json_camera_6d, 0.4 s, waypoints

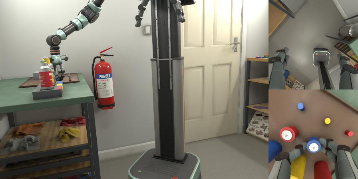R -489 -76 1408, 6 98 19, 72 9 -68, 29, tips 0 -23 145, 12 23 146, -12 22 147. L 79 -224 703, 6 98 20, -88 -4 48, 126, tips 0 75 145, 12 -74 147, -12 -74 147. Base. Camera 1058, -6 -98 -20
{"right": {"position": [-0.489, -0.076, 1.408], "rotation": [0.688, -0.180, 0.703, 0.723, 0.090, -0.685], "gripper": 0.029, "thumb": [0.000, -0.023, 0.145], "index": [0.012, 0.023, 0.146], "middle": [-0.012, 0.022, 0.147]}, "left": {"position": [0.079, -0.224, 0.703], "rotation": [-0.473, 0.203, -0.857, -0.879, -0.040, 0.476], "gripper": 0.126, "thumb": [0.000, 0.075, 0.145], "index": [0.012, -0.074, 0.147], "middle": [-0.012, -0.074, 0.147]}, "base": [0.000, 0.000, 0.000]}

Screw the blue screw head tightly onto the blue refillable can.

{"right": {"position": [-0.490, -0.103, 1.398], "rotation": [0.663, -0.185, 0.726, 0.747, 0.089, -0.659], "gripper": 0.012, "thumb": [0.000, -0.003, 0.138], "index": [0.012, 0.008, 0.141], "middle": [-0.012, 0.006, 0.141]}, "left": {"position": [0.079, -0.224, 0.703], "rotation": [-0.473, 0.203, -0.857, -0.879, -0.040, 0.476], "gripper": 0.126, "thumb": [0.000, 0.075, 0.145], "index": [0.012, -0.074, 0.147], "middle": [-0.012, -0.074, 0.147]}, "base": [0.000, 0.000, 0.000]}
